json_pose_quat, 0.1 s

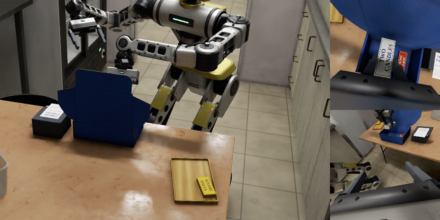R 287 -331 838, 33 78 -53, 91 -40 -3, 110. L 525 28 775, 45 23 -87, 44 -90 -1, 42. Base. Camera 1599 925 1518, -74 -48 -48, -57 82 6
{"right": {"position": [0.287, -0.331, 0.838], "rotation": [0.274, -0.736, -0.472, -0.400], "gripper": 0.110}, "left": {"position": [0.525, 0.028, 0.775], "rotation": [0.061, -0.941, -0.219, -0.251], "gripper": 0.042}, "base": [0.000, 0.000, 0.000]}

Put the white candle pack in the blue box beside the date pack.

{"right": {"position": [0.287, -0.332, 0.838]}, "left": {"position": [0.541, 0.005, 0.777], "rotation": [0.055, -0.945, -0.207, -0.247], "gripper": 0.039}}
